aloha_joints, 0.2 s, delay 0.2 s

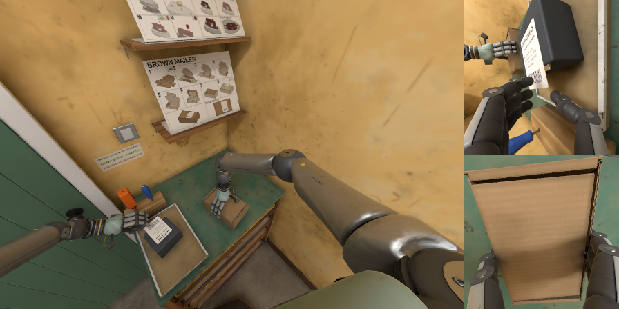R joints 73 13 -106 56 -65 -4 11, 594 -114 895, 0 0 -100, -57 82 0, 126, tips 0 -77 143, 23 77 145, 0 75 145, -23 77 144. L joints 62 49 -107 57 -17 56 37, 571 282 937, 12 -84 -53, -7 53 -85, 28, tips 0 24 145, 23 -22 147, 0 -22 146, -23 -22 147. Torso joints 923. Base. Head -16 41. Camera 137 -21 1658, 72 -21 -66, -28 -96 0
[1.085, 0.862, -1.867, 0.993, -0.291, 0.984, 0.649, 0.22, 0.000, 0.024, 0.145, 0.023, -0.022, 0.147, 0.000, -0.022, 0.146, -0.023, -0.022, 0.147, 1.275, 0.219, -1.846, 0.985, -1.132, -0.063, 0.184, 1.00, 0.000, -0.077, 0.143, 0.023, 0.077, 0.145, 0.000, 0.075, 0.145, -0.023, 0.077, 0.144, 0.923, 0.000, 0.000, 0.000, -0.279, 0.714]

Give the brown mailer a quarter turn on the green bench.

[1.086, 0.862, -1.867, 0.993, -0.292, 0.984, 0.649, 0.22, 0.000, 0.023, 0.145, 0.023, -0.022, 0.146, 0.000, -0.022, 0.146, -0.023, -0.022, 0.147, 1.265, 0.214, -1.826, 0.963, -1.141, -0.072, 0.245, 1.00, 0.000, -0.080, 0.142, 0.023, 0.079, 0.143, 0.000, 0.077, 0.145, -0.023, 0.080, 0.143, 0.923, 0.000, 0.000, 0.000, -0.279, 0.715]
